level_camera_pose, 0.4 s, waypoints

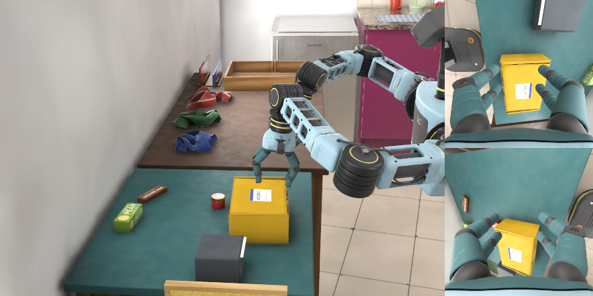R 166 708 1863, -40 92 3, 91 40 -7, 61, tips 19 -39 131, 19 39 131, -19 39 131, -19 -39 131. L 115 686 1521, -14 99 1, -99 -14 7, 60, tips 18 38 131, 19 -38 131, -19 -38 131, -19 38 131. Base. Camera 889, -1 37 93, 100 3 0
R542677716460592503591540493061t500500500i500500500m500500500r500500500 L529672630486599501401486507060t500500500i500500500m500500500r500500500 B500500500

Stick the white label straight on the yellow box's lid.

done
